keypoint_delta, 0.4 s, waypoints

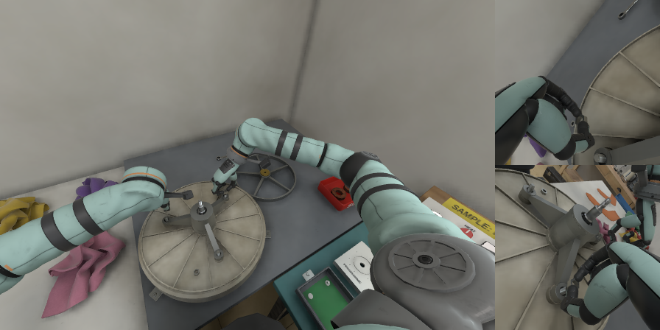R -50 472 382, 0 100 -1, -83 0 -56, 3, tips 15 27 90, 15 49 92, 5 37 53. L -212 468 332, 0 100 0, 39 0 -92, 4, tips 15 -26 91, 15 -48 92, 5 -38 53. Base. Head -30 38. Camera 561, 3 68 73, 100 -5 0

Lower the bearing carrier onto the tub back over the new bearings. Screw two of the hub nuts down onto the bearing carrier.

R500504500495499500503500505t501508496i501493496m500500499 L504498474503499507492499488t501491496i502509494m500500500 B500500500 E499500
